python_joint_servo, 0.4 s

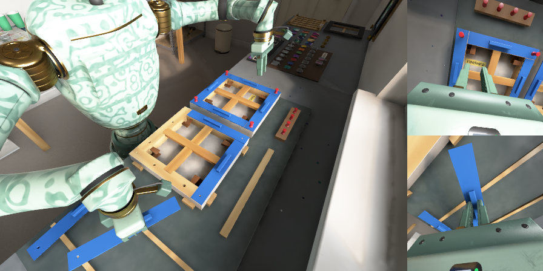R joints 83 57 -68 99 122 -122 17, 518 -332 89, 0 -2 -100, 91 -43 1, 11. L joints 96 67 -74 105 120 -112 73, 523 367 163, 22 0 -98, -1 -100 0, 26. Torso joints 254. Base. Camera 720 -350 562, -36 54 -76, 82 57 1
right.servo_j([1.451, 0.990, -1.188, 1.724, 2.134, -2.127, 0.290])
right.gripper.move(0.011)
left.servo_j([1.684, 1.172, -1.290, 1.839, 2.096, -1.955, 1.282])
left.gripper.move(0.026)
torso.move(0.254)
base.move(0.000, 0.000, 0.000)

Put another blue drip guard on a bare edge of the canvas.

right.servo_j([1.586, 0.920, -1.385, 1.898, 2.159, -2.033, 1.237])
right.gripper.move(0.000)
left.servo_j([1.684, 1.172, -1.290, 1.839, 2.096, -1.954, 1.281])
